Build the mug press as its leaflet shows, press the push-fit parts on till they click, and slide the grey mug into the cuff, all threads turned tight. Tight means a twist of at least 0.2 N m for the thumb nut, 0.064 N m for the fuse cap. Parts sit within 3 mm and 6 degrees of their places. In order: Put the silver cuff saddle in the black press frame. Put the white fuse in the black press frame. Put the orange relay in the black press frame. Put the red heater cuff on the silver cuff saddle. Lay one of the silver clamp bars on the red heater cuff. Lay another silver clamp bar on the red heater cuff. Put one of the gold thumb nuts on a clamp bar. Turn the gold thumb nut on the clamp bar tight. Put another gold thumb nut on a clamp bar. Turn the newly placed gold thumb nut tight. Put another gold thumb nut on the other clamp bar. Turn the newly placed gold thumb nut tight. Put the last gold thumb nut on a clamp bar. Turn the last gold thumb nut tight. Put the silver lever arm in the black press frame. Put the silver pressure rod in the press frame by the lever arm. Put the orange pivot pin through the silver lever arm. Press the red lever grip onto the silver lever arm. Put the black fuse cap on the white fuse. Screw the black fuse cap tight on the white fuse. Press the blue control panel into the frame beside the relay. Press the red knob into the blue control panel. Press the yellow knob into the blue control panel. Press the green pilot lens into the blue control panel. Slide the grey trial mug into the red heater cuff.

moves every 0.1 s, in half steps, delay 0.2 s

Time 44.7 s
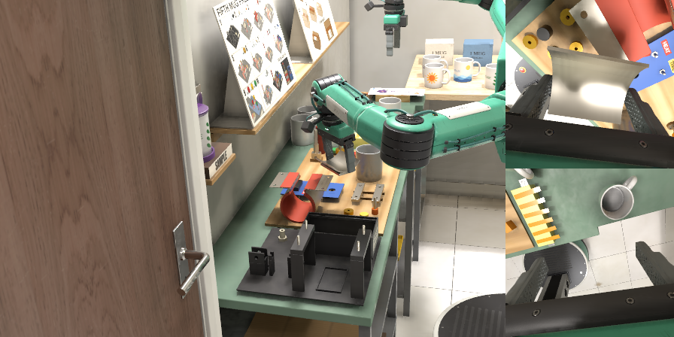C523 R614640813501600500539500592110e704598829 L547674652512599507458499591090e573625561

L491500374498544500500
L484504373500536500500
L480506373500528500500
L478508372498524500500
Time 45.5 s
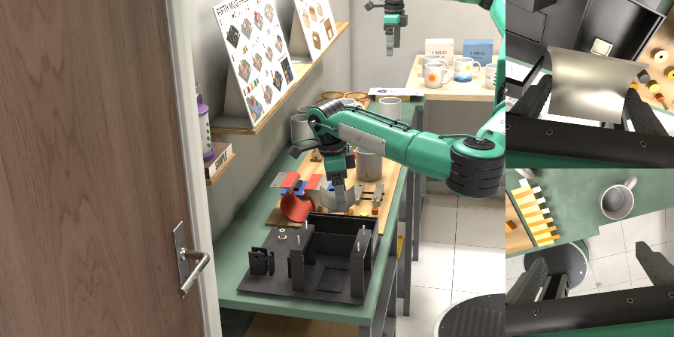C523 R614640812501600500539500592110e704598829 L541677600514599499512499599090e600630535

L480506386500518500500
L485504413498514500500
L491502443498510500500
L497498474
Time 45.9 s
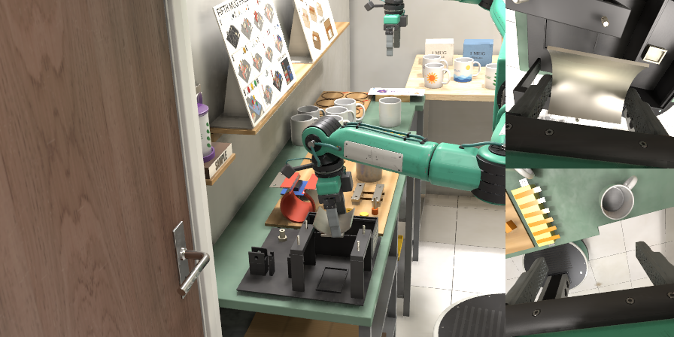C523 R614640812501600500539500592110e704598829 L536679575514599498525499597090e609631530

L499496492
hold
hold
hold
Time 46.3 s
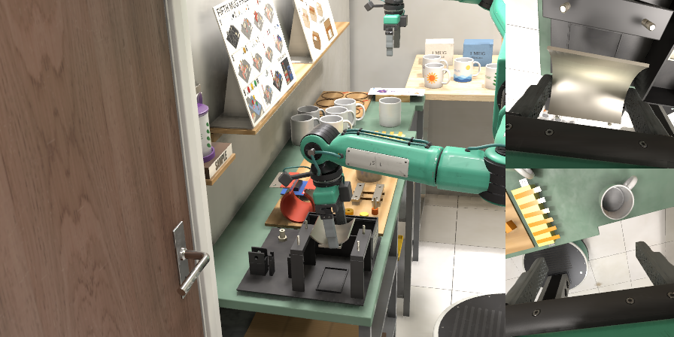C523 R614640812501600500539500592110e704598829 L535679567514599496530500595090e611631529

hold
L502498504
L503496506
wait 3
L502506500
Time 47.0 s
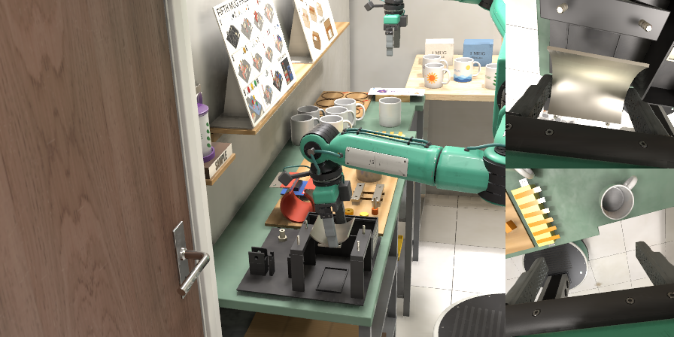C523 R614640812501600500539500592110e704598829 L535679568514599496530500595090e611631529

L502518500
L502538500
L500552500
L500562500
L500566500500502502500
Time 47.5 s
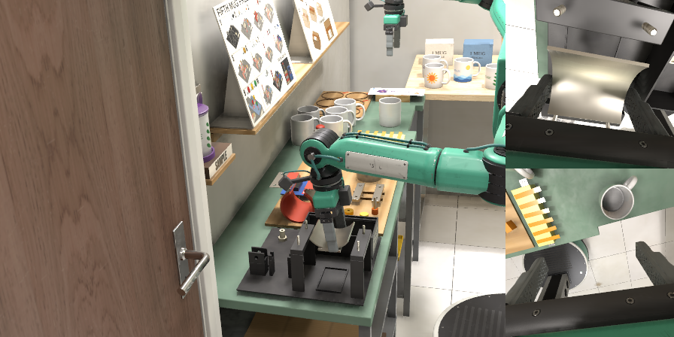C523 R614640812501600500539500592110e704598829 L535683568514599496530500596090e611632529

L500564500
L500558500
L500542500
L502526500
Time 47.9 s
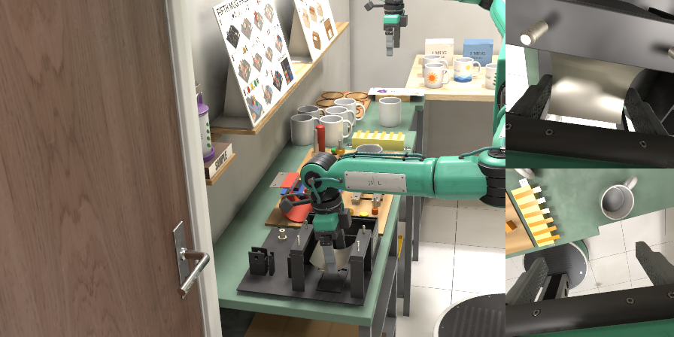C523 R614640812501600500539500592110e704598829 L534697568513599496530500595090e610632530

L502512502
hold
hold
L502496500
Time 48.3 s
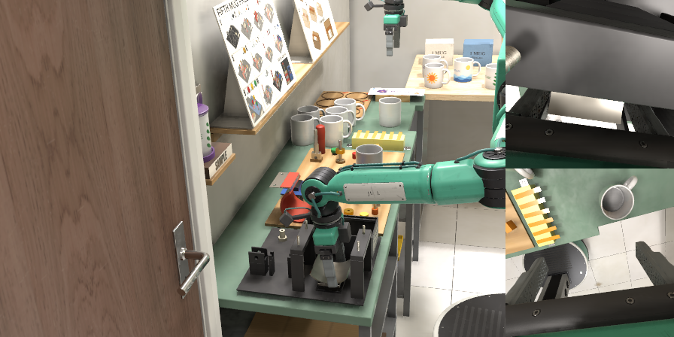C523 R614640812501600500539500592110e704598829 L534705568513599496530500595090e609633530

hold
L502498500
L502502498
L504504498
L502504500
L502504502
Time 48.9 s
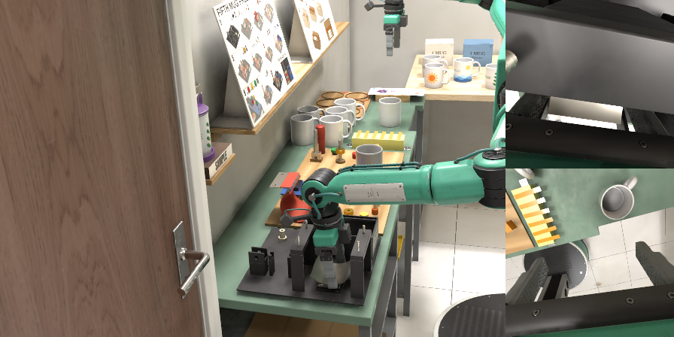C523 R614640812501600500539500592110e704598829 L534705568513599496530500595090e609633530

L502504502
L502502500
L502500500
hold
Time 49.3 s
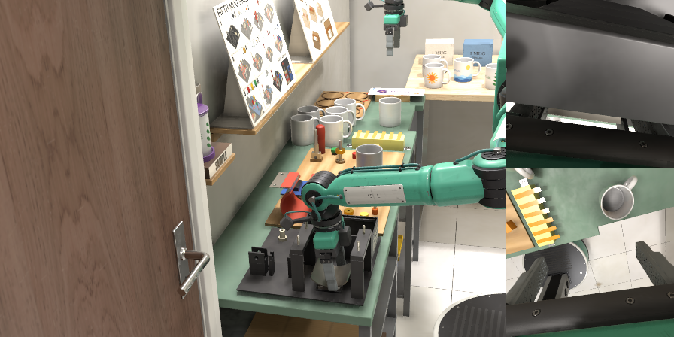C523 R614640812501600500539500592110e704598829 L534707568513599496530500595090e609633530

hold
hold
L502498500500500500512
hold
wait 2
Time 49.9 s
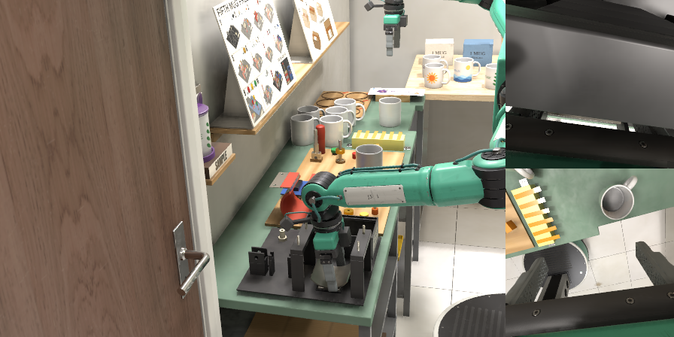C523 R614640812501600500539500592110e704598829 L534707568513599496530500595091e609633530

L502496502
L502486502
L502474500
L502458500
L502446504
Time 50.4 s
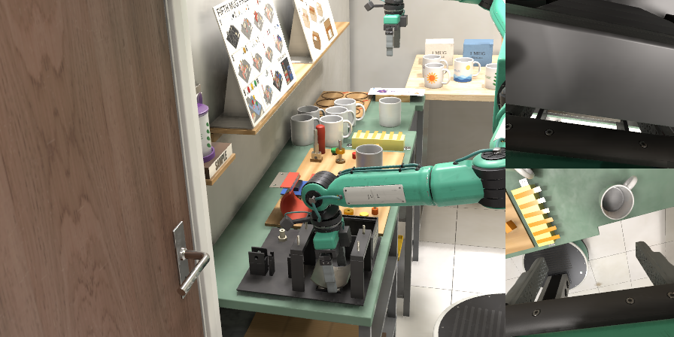C523 R614640812501600500539500592110e704598829 L534706568513599496530500595102e609633530

L506444515
L510446535500500500460
L518446562500500500460
L523442588500500500460
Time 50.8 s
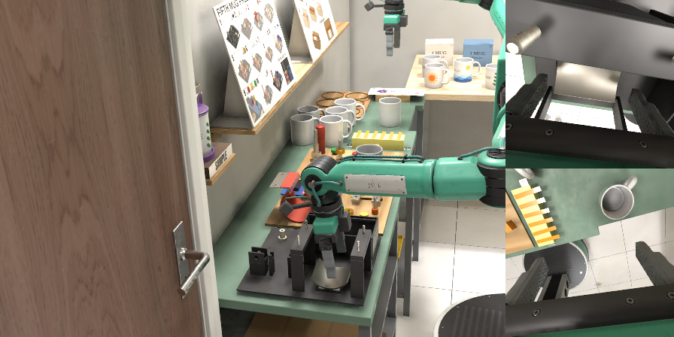C523 R614640812501600500539500592110e704598829 L534697569513599496530500595102e610632530

L527442604500500500460
L528448611502500502468
L530466615
L533480621502500502500e444496533
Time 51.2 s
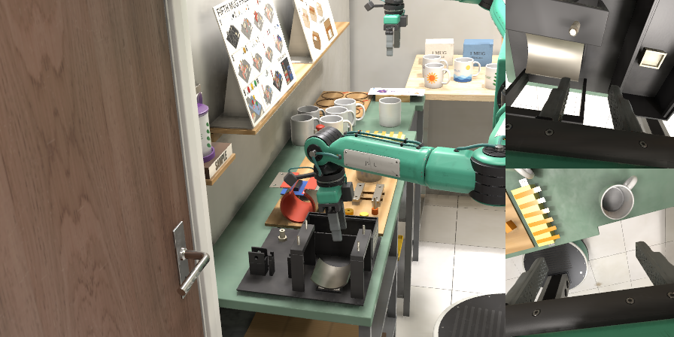C523 R614640812501600500539500592110e704598829 L538685585512599496530500595038e606632532

Re498496498 L533492625500500502500e437494542
L531496625
L532498627502500502500
L534498627502500504500
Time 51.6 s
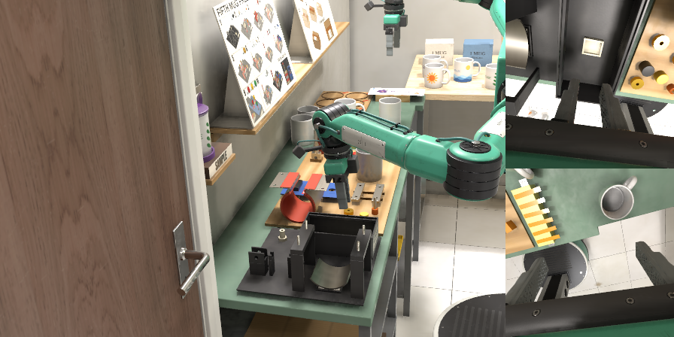C523 R614640812501600500539500592110e704598829 L545680610511599497530500595026e596631538

L533500625502500504500
L534500627502500504500e425496582
Re496502500 L532498627e427492592
L533498625502500504500
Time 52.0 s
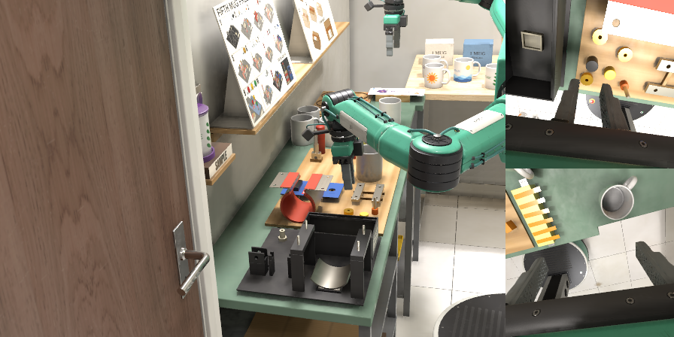C523 R614640812501600500539500592110e704598829 L551680636509600497530500595026e581632551

L533500625
L532496627502500504500
L531498623e448498615
L533498625502500504500e454496620
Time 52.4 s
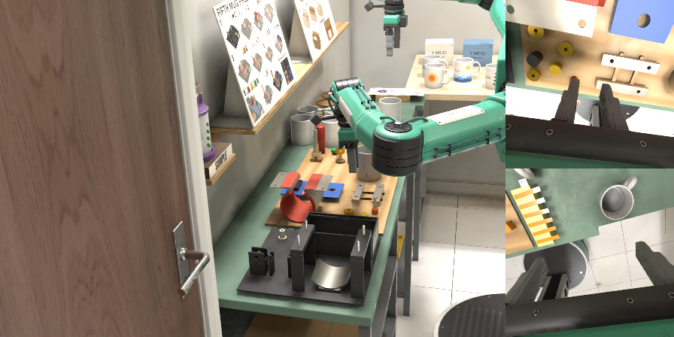C523 R614640813501600500539500592110e704598829 L558680663507600498530500595026e566631572

Re496500500 L533498625502500504500e463494625
L533500625502500504500e471498628
L531500623502500504500e481500627
L531496625e489498628
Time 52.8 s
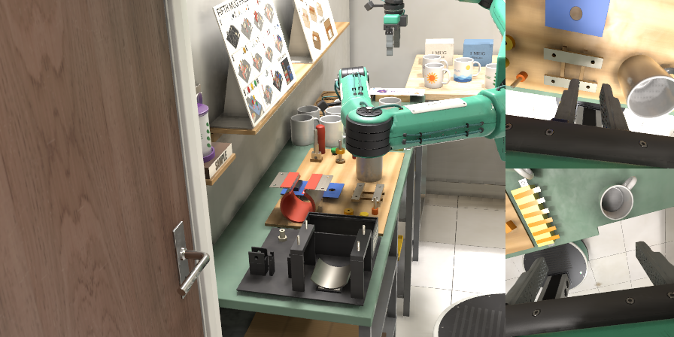C523 R614640813501600500539500592110e704597829 L564680689504600498530500595026e557630597

L531500623502500504500e498502629
Re496498499 L531498621e505496626
L530512611502500504500
L526528594502500504500
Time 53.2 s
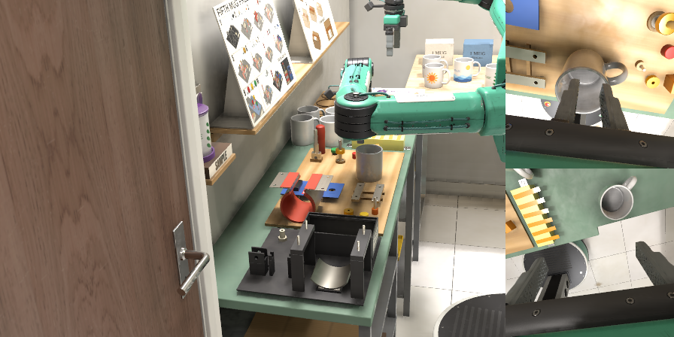C523 R614640813501600500539500592110e705597829 L571680715503600499530501595026e554629624

L514552563
L508576531
L501572508502500502500
L500550498e502526504
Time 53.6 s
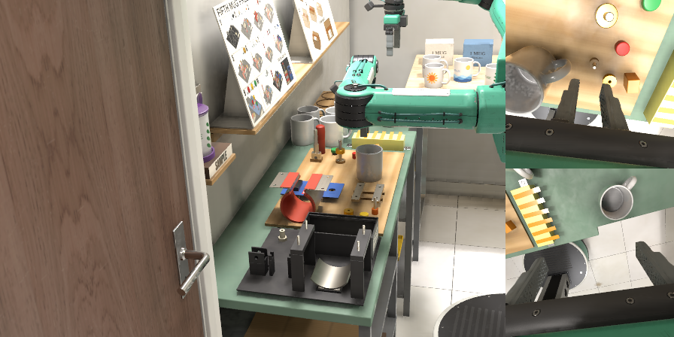C523 R614640813501600499539500592110e704598829 L576686736501600499530501595026e557632644

L500524496e500506498
L501508496e500504498
Le500504498
hold
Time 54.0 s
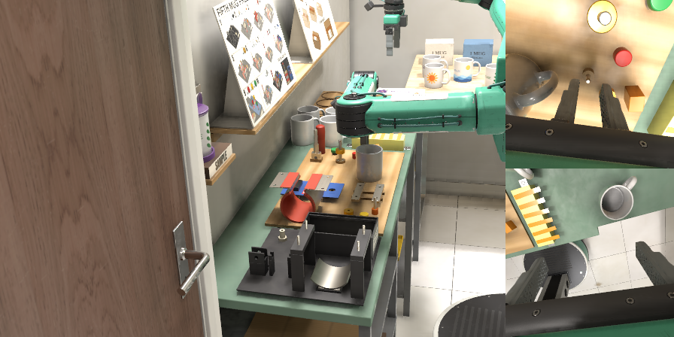C523 R614640813501600500539500592110e704598829 L576698737500600500530500595026e558637646

hold
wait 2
L501500496
L499500494
hold
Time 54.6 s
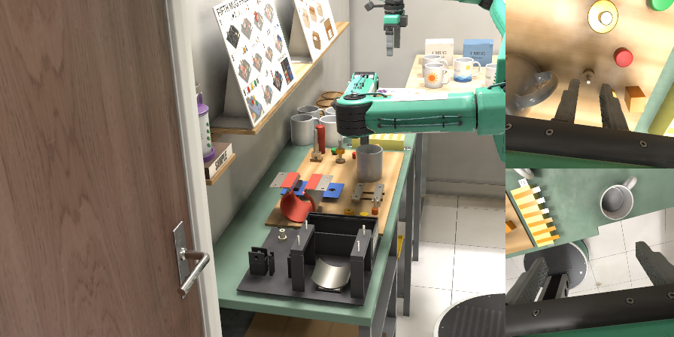C523 R614640813501600500539500592110e704598829 L576698737500600500530500595026e558638646

hold
hold
L502500498
L502504498
L504512498
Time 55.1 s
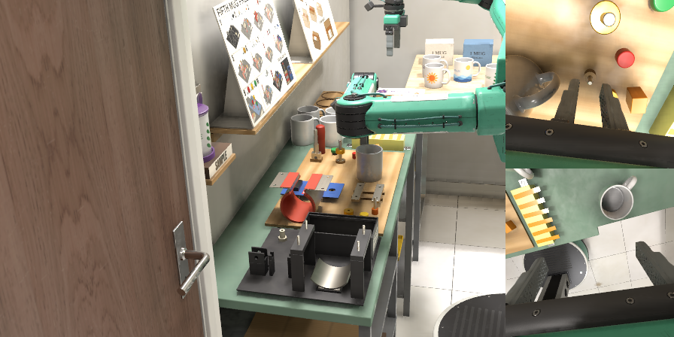C523 R614640813501600500539500592110e704598829 L576698736500600500530500595026e558638645

L504518498
L502520498
L500518498
L500514498
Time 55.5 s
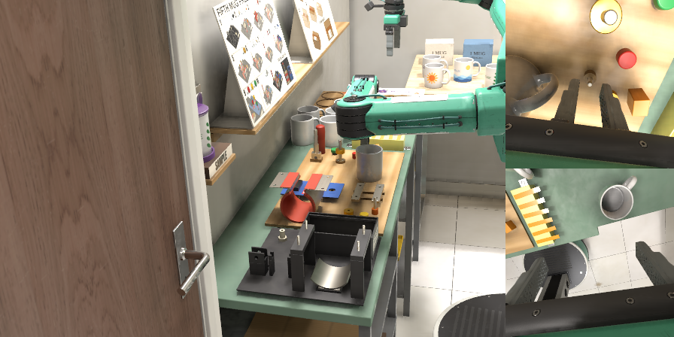C523 R614640813501600500539500592110e704598829 L577700736500600500530500595026e558639645

L502510498
hold
hold
L501498496500500500474
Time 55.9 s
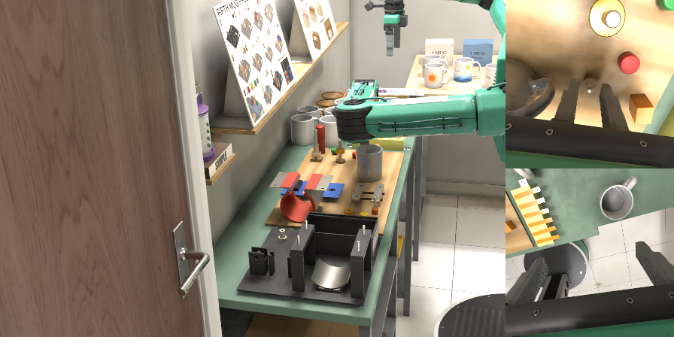C523 R614640813501600500539500592110e704598829 L576704737500600500530500595026e558641645

hold
hold
hold
hold
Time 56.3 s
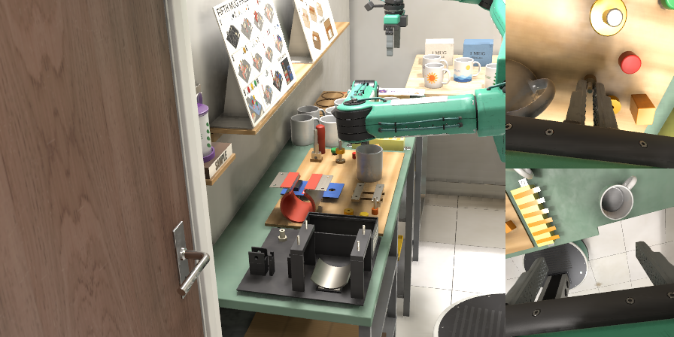C523 R614640813501600500539500592110e704598829 L577704736500600500530500595005e558641645

hold
L500488498
L500478498
L502462498
L502452498
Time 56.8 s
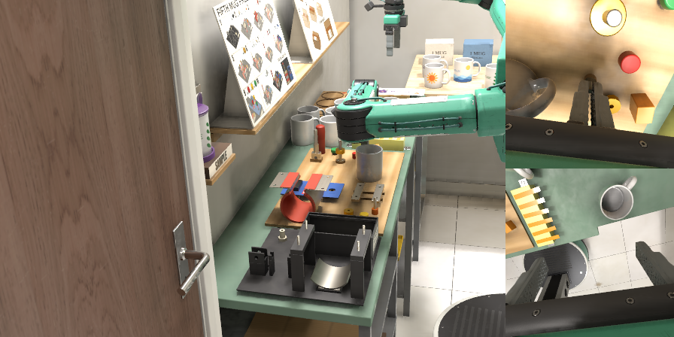C523 R614640813501600500539500592110e704598829 L576703736500600500530500595005e558641645

L500456498
L500470498
L502484498
hold
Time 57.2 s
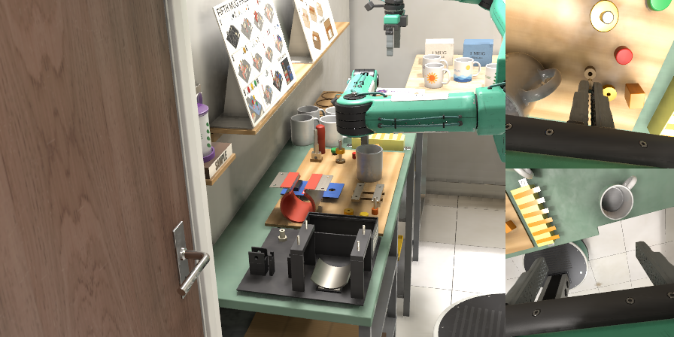C523 R614640813501600500539500592110e704598829 L576695736500600500530500595005e558637645

hold
hold
L495486491e497484492
L489468479e496478482
L479438462e490470465
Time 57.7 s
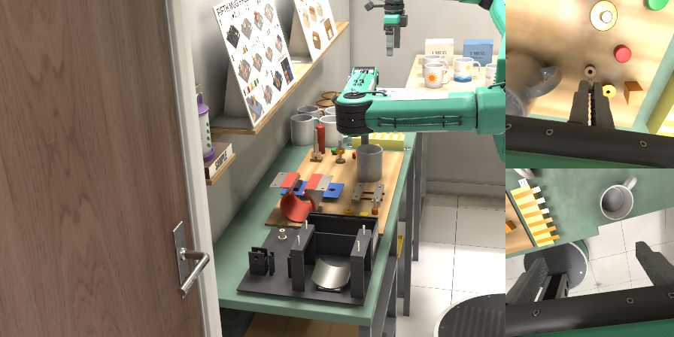C523 R614640813501600500539500592110e704598829 L577694736500600500530500595005e558636645

L472416449e490460449
L466406440e491456441
L464402436e495450440
L459418428
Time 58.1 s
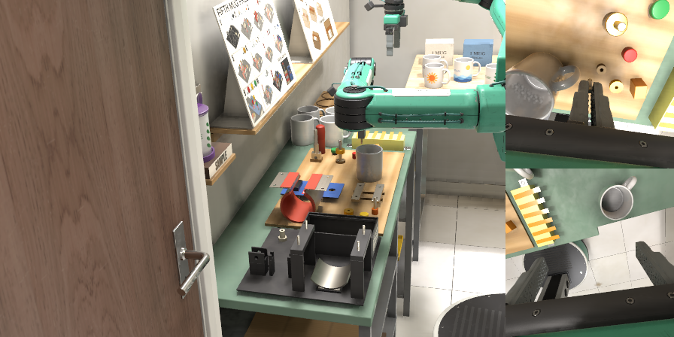C523 R614640813501600500539500592110e704597829 L572683730500600500530500596005e556630638

L452436419
L444464406
L441486396
L438496391e507506396
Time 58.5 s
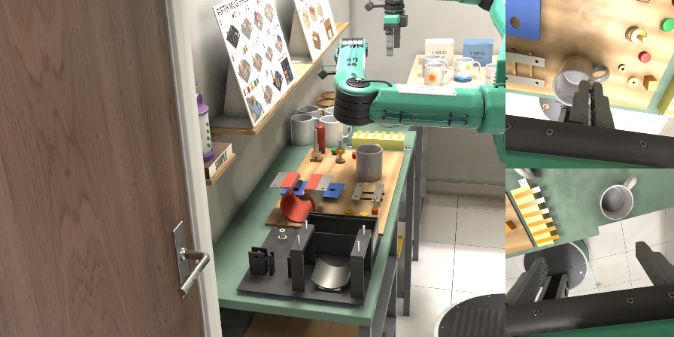C523 R614640813501600499539500592110e704598829 L564666716500600500530500595005e555621623

L438498391e514502398
L436498391
L436500391
L437498393
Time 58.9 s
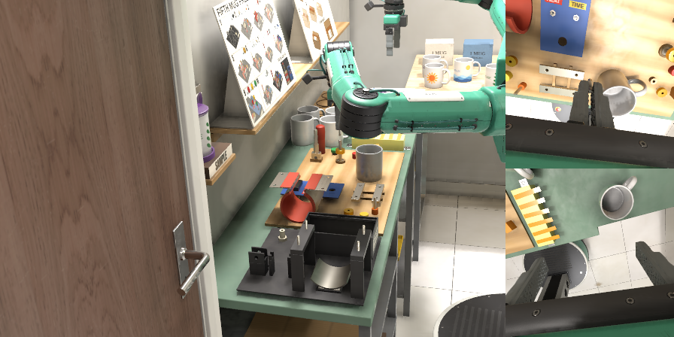C523 R614640813501600500539500592110e705598829 L551664694500600501530499595005e556622602

L438500393
L438500393e529508426
L438498393e532504430
L438498393e532502436
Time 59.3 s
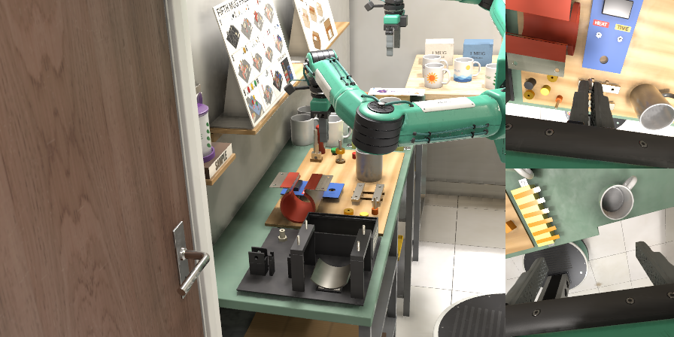C523 R614640813501600500539500592110e705598829 L537664672500600500530500595005e561625583

L437500393e530504446
L439506397
L443518400
L451544411
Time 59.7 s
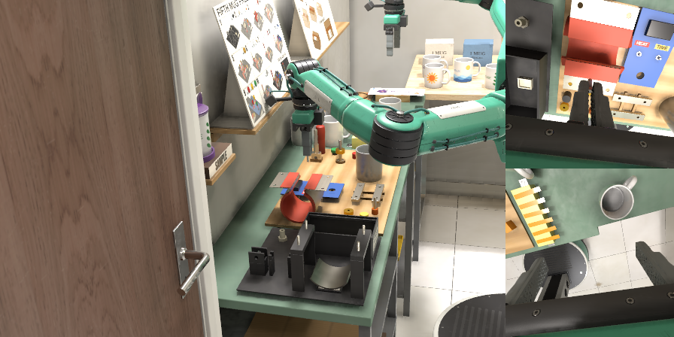C523 R614640812501600500539500592110e705598829 L524664650500600501530499595005e568625569

L456566421
L459586430500500500500
L464592436e510524485
L471588445
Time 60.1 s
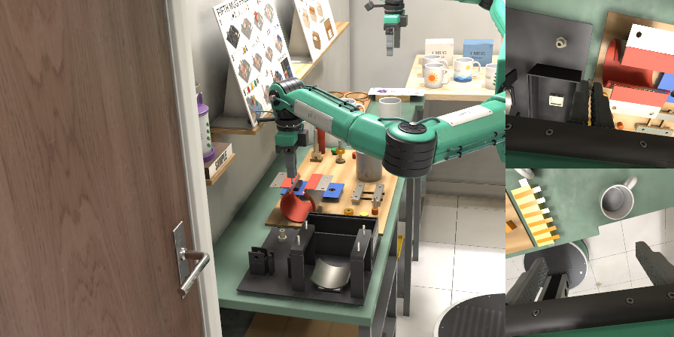C523 R614640812501600500539500592110e704598829 L512672631500600500530500595005e573629561

L479572458
L489550475
L495526489
L500510498
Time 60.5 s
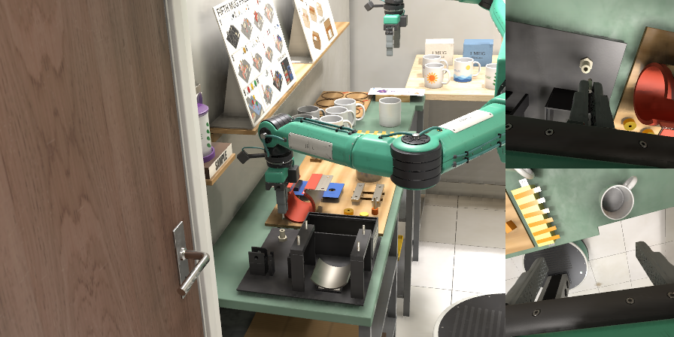C523 R614640812501600500539500592110e704598829 L506691620501600501530499595005e576634558

hold
hold
hold
hold
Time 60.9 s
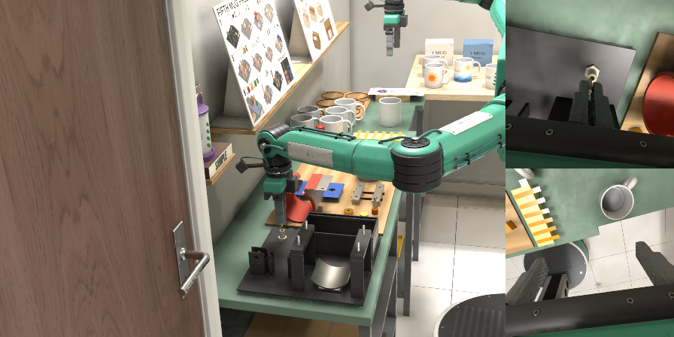C523 R614640812501600500539500592110e704598829 L505695618500600501530499595005e576636557

hold
L502496502
hold
L502498502
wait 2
L502502502
L502504504
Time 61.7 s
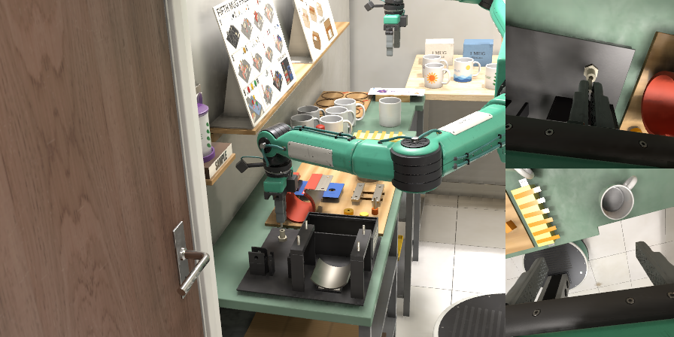C523 R614640812501600500539500592110e704598829 L505694619500600501530499595005e576636558

L502506502
L502506500
L502506500
L502506500
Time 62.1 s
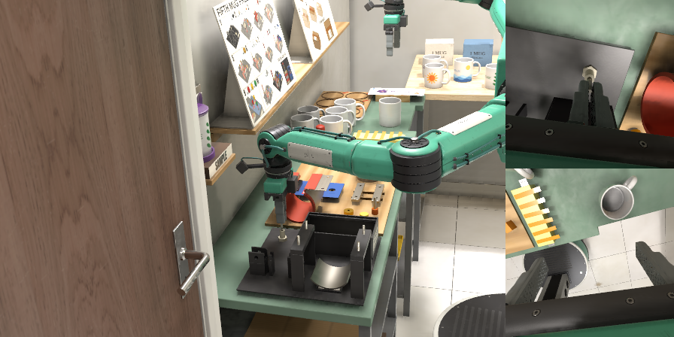C523 R614640812501600500539500592110e704598829 L505695619500600501530499595005e575636558

L502504500
hold
hold
hold
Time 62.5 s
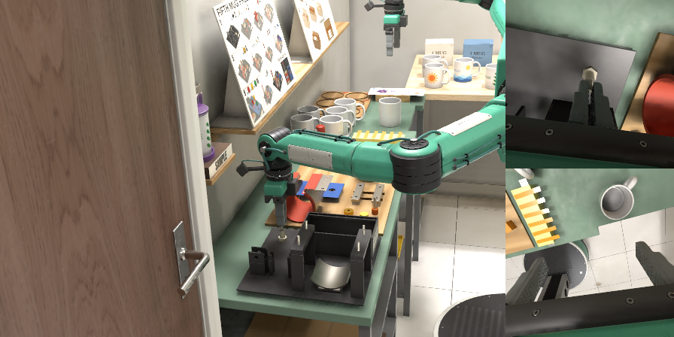C523 R614640812501600500539500592110e704598829 L505697619500600501530499595005e575637558

L502504500
L502510500
L502514500
L502514500
L502510500
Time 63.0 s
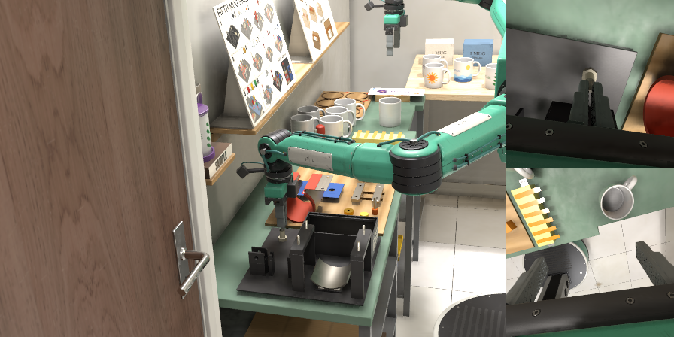C523 R614640812501600500539500592110e704598829 L505699619500600501530499595005e575637558

L502506500498500500514
hold
hold
hold
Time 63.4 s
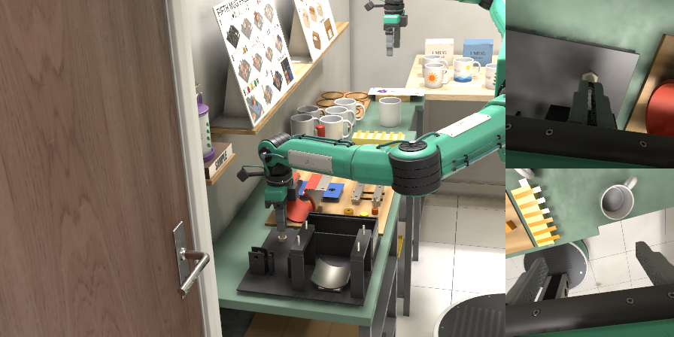C523 R614640812501600500539500592110e704598829 L505701619500600500530500595017e575638558

L502496500
L502488500
L502476500
L504464503
L510454513500502502526
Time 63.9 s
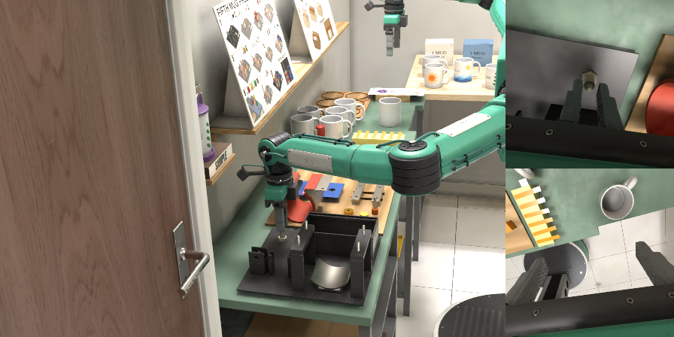C523 R614640812501600500539500592110e704598829 L505700619500600500530500595019e575638558

L522440534500506502500e493476507
L533430552500508500500
L543422569500510500500
L550420580500514500500
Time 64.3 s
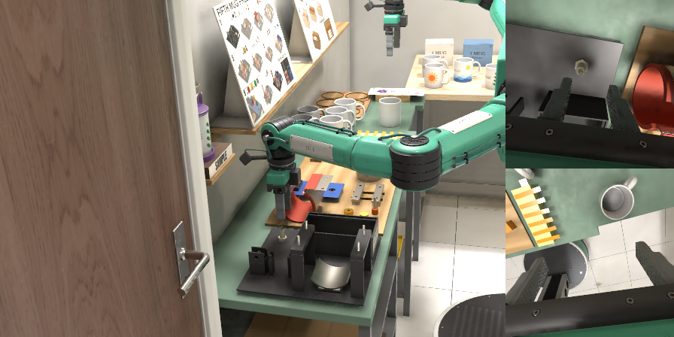C523 R614640812501600500539500592110e704598829 L508689624499600500532500595045e575635558

L555432588500518500500
L560450595502524498500
L563474601502530498500e470488548
L567488605500534500500e467490556
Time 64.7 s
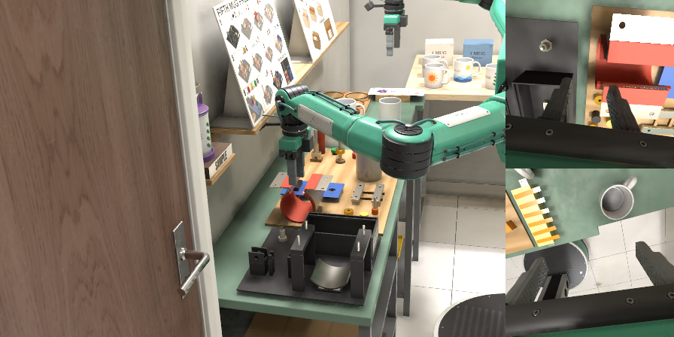C523 R614640812501600500539500592110e704598829 L518675641499600500542501591045e571630563

L570498608500536500500e464494567
L570500608500536498500e464498571
L568498609502536498500
L568498609502536500500
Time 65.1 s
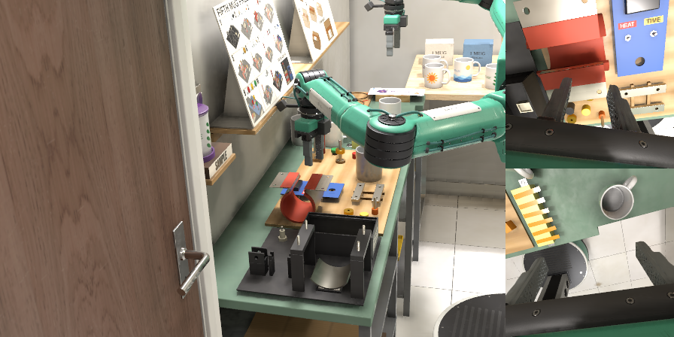C523 R614640813501600500539500592110e704598829 L532673663499600500563501578045e565628574

L570498610502536500500
L570498608500536500500e472494600
L568498609500536500500
L568498609502536500500
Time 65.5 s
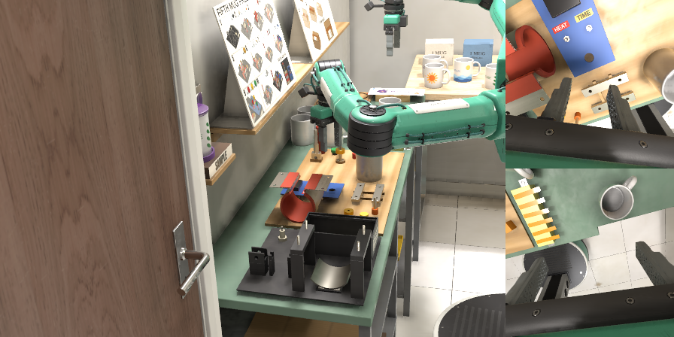C523 R614640813501600500539500592110e704598829 L546673686500600500581500559045e558628591

L568498609502536500500
L567498607502536500500e494498616
L567498607502536500500e502494613
L567502605502536500500e508496616
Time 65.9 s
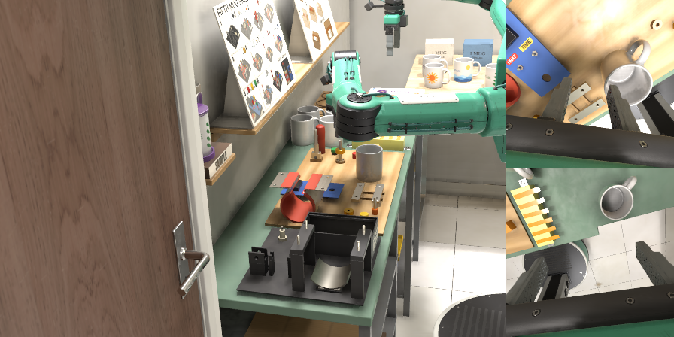C523 R614640813501600500539500592110e704598829 L560673709500600500593500536045e554627613

L565514601500532500500
L562526595502528500500
L557556586502522500500
L550574579502518500500
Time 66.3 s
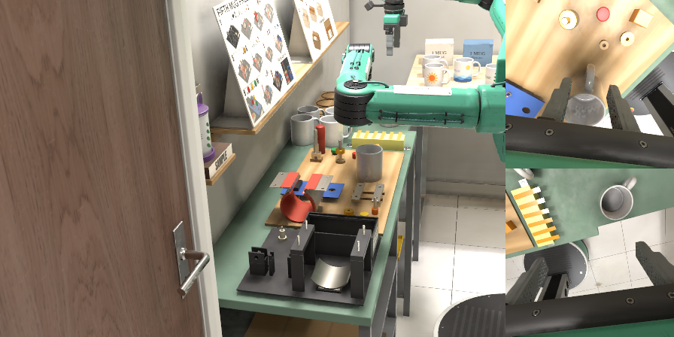C523 R614640813501600500539500592110e704598829 L574675731500600499599500512045e556626637

L545584571502514502500
L542580563502512502500e529542571
L532562546502508500500e522528552
L522540530502504500500e516522532
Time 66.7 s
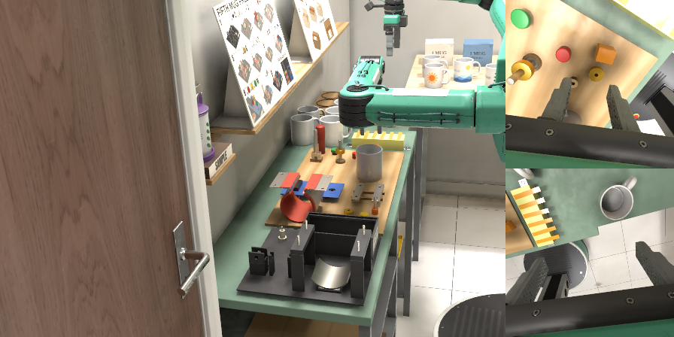C523 R614640813501600500539500592110e704598829 L584690748500600500600500499045e561635655

L509520511e508514515
Le503502506
hold
hold
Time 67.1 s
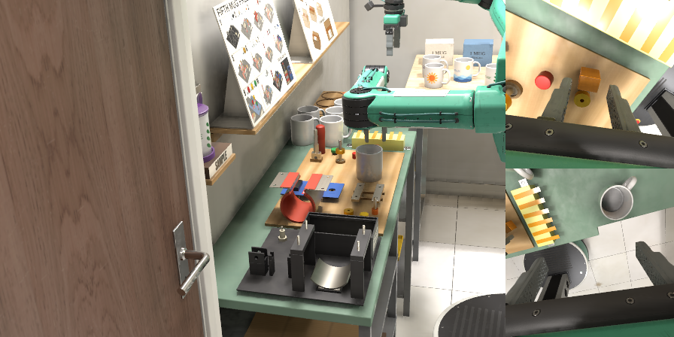C523 R614640813501600500539500592110e704598829 L588698754500600500600500496045e564639663

hold
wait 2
L501500494
hold
L500498496
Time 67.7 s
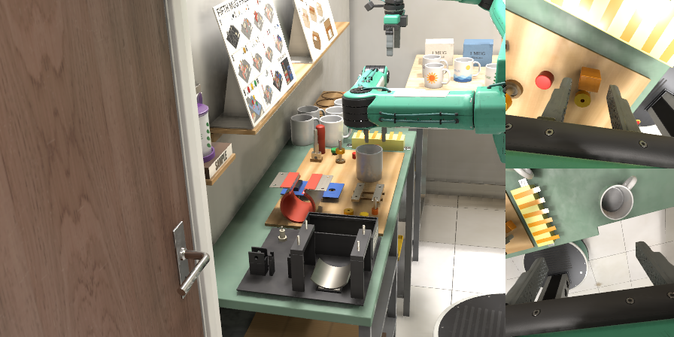C523 R614640813501600500539500592110e704598829 L588698753500600500600500496045e564639663

hold
hold
L502502498500502500500
L502508498500504500500
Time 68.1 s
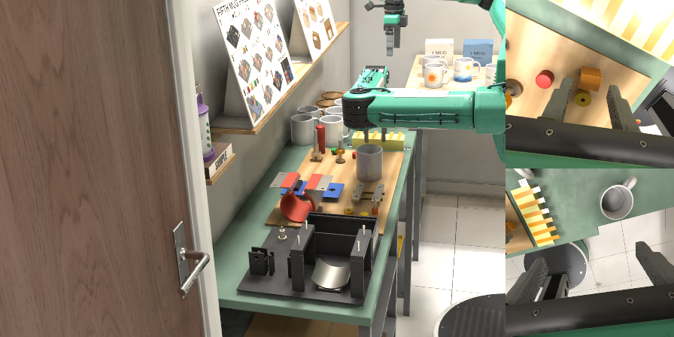C523 R614640813501600500539500592110e704598829 L587698753500600500600500497045e564639662

L502518498500504500500
L502524498500504500500
L502528498
L502526498500502502500
